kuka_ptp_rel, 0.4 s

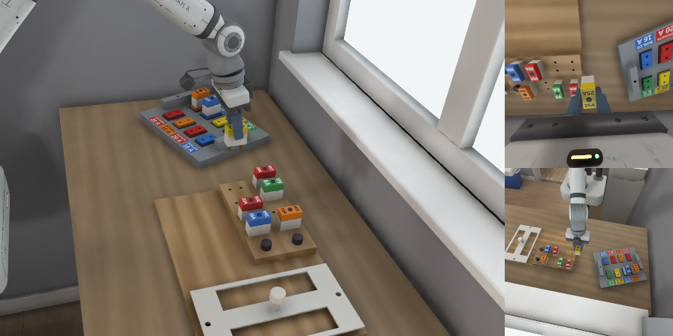R joints -14 35 94 -4 41 14, 654 139 155, 18 0 -98, -5 100 -1, 23. Torso joints 503. Camera 309 -837 776, 31 76 -57, 94 -32 7

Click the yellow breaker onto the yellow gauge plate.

PTP_REL {A1 -7.06, A2 5.52, A3 -9.86, A4 0.41, A5 4.36, A6 0.15}
GRIP(0.2)
